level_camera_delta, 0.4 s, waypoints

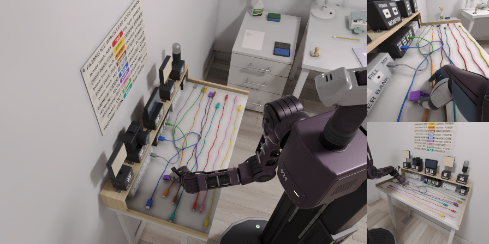R -48 1242 689, -67 72 15, 47 27 84, 25, tips 13 19 104, 10 77 105, 6 37 63, -8 33 56, -18 33 51. Base. Camera 2048, 0 78 62, 100 0 0

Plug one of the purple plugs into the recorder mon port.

R512498498524462487492t501500501i503483500m500500500r500500500l500500500 B500500500
